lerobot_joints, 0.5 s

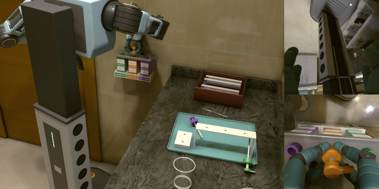R joints 66 -2 -80 62 -116 88 129, 487 62 946, 0 0 -100, -39 92 0, 5, tips 19 -10 130, 19 11 131, -19 12 130, -19 -11 130. L joints -41 40 9 137 -112 105 -32, 155 229 924, -41 -39 -83, 54 -83 13, 112, tips 19 66 131, 19 -66 131, -19 -66 131, -19 66 131. Torso joints 804. Base. Camera -816 -959 1644, 69 51 -51, 60 -80 1
{"right_j1.pos": 66.4, "right_j2.pos": -2.2, "right_j3.pos": -79.5, "right_j4.pos": 62.0, "right_j5.pos": -116.1, "right_j6.pos": 88.0, "right_j7.pos": 129.2, "right_grip.pos": 5, "right_thumb_x.pos": 18.9, "right_thumb_y.pos": -9.9, "right_thumb_z.pos": 130.1, "right_index_x.pos": 18.6, "right_index_y.pos": 11.4, "right_index_z.pos": 130.6, "right_middle_x.pos": -18.6, "right_middle_y.pos": 12.2, "right_middle_z.pos": 129.9, "right_ring_x.pos": -18.6, "right_ring_y.pos": -11.2, "right_ring_z.pos": 130.2, "left_j1.pos": -40.6, "left_j2.pos": 39.7, "left_j3.pos": 9.4, "left_j4.pos": 137.1, "left_j5.pos": -111.9, "left_j6.pos": 105.4, "left_j7.pos": -31.5, "left_grip.pos": 100, "left_thumb_x.pos": 18.6, "left_thumb_y.pos": 66.1, "left_thumb_z.pos": 131.0, "left_index_x.pos": 18.6, "left_index_y.pos": -66.1, "left_index_z.pos": 131.0, "left_middle_x.pos": -18.6, "left_middle_y.pos": -66.1, "left_middle_z.pos": 131.0, "left_ring_x.pos": -18.6, "left_ring_y.pos": 66.1, "left_ring_z.pos": 131.0, "t1.pos": 804.0, "forward.pos": 0.0, "left.pos": 0.0, "turn_left.pos": 0.0}

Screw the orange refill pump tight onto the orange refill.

{"right_j1.pos": 66.5, "right_j2.pos": -2.2, "right_j3.pos": -79.5, "right_j4.pos": 62.1, "right_j5.pos": -116.0, "right_j6.pos": 88.2, "right_j7.pos": 129.3, "right_grip.pos": 11, "right_thumb_x.pos": 19.2, "right_thumb_y.pos": -14.3, "right_thumb_z.pos": 130.6, "right_index_x.pos": 18.6, "right_index_y.pos": 16.1, "right_index_z.pos": 131.1, "right_middle_x.pos": -18.6, "right_middle_y.pos": 16.6, "right_middle_z.pos": 130.2, "right_ring_x.pos": -18.6, "right_ring_y.pos": -15.8, "right_ring_z.pos": 130.4, "left_j1.pos": -40.6, "left_j2.pos": 39.7, "left_j3.pos": 9.4, "left_j4.pos": 137.1, "left_j5.pos": -111.9, "left_j6.pos": 105.4, "left_j7.pos": -31.5, "left_grip.pos": 100, "left_thumb_x.pos": 18.6, "left_thumb_y.pos": 66.1, "left_thumb_z.pos": 131.0, "left_index_x.pos": 18.6, "left_index_y.pos": -66.1, "left_index_z.pos": 131.0, "left_middle_x.pos": -18.6, "left_middle_y.pos": -66.1, "left_middle_z.pos": 131.0, "left_ring_x.pos": -18.6, "left_ring_y.pos": 66.1, "left_ring_z.pos": 131.0, "t1.pos": 803.8, "forward.pos": 0.0, "left.pos": 0.1, "turn_left.pos": 0.0}
